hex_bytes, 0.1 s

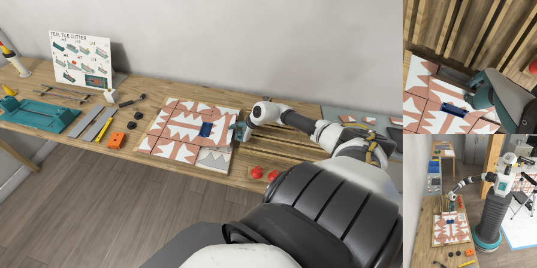R 136 650 567, -75 49 44, 45 87 -21, 4, tips 16 38 124, 25 57 126, 7 58 127, -10 43 56, -22 42 50. Base. Head -40 50. Camera 706, 0 77 64, 100 0 0

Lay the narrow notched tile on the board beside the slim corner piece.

8028188167727FF7C9F037FA7C080C804833809802830808800800800800800800800800800800800
